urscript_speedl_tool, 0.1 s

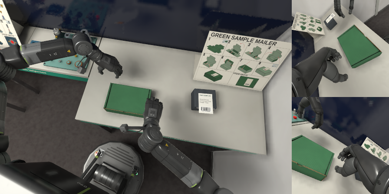R 13 741 209, -4 95 31, 19 -29 94, 26, tips 15 27 124, 21 68 125, 4 68 125, -13 67 122, -28 70 109. L -187 742 390, -17 98 2, -98 -17 14, 62, tips 15 -8 124, 21 -85 125, 4 -85 125, -13 -87 122, -27 -88 109. Base. Camera 1715, 0 94 34, 100 0 0

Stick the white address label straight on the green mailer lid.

speedl(in_tool([0.001, 0.194, -0.047, -0.68, 0.38, 0.07]), a=5) # right
rq_move(186) # right
set_thumb([0.000, 0.000, 0.000]) # right
set_index([0.000, 0.000, 0.000]) # right
set_middle([0.000, 0.000, 0.000]) # right
set_ring([0.000, 0.000, 0.000]) # right
set_little([0.000, 0.000, 0.000]) # right
speedl(in_tool([0.000, 0.000, 0.000, 0.00, 0.00, 0.00]), a=5) # left
rq_move(89) # left
set_thumb([0.000, 0.000, 0.000]) # left
set_index([0.000, 0.000, 0.000]) # left
set_middle([0.000, 0.000, 0.000]) # left
set_ring([0.000, 0.000, 0.000]) # left
set_little([0.000, 0.000, 0.000]) # left
set_base([0.000, 0.000, 0.00])
